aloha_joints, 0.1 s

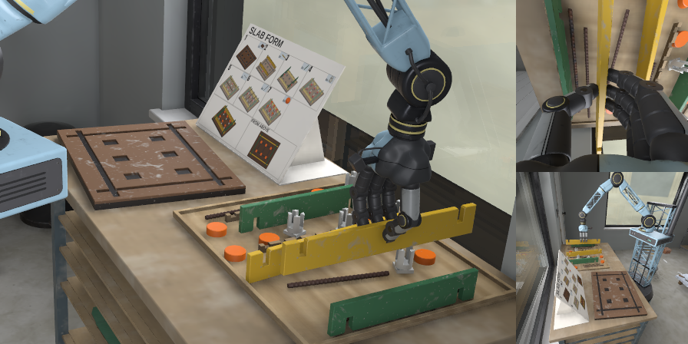R joints 44 44 10 98 -1 40 -106, 628 -384 933, 4 10 -99, 33 94 11, 5, tips 0 -16 175, 30 12 178, 0 13 178, -30 13 178. Torso joints 570. Camera -492 -1059 1556, 70 60 -39, 67 -74 6
[0.763, 0.763, 0.172, 1.717, -0.019, 0.700, -1.857, 0.03, 0.000, -0.016, 0.175, 0.030, 0.012, 0.178, 0.000, 0.013, 0.178, -0.030, 0.013, 0.178, 0.570]

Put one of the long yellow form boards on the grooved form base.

[0.743, 0.707, 0.199, 1.772, -0.036, 0.707, -1.873, 0.00, 0.000, 0.017, 0.155, 0.030, -0.006, 0.170, 0.000, -0.006, 0.170, -0.030, -0.005, 0.170, 0.570]
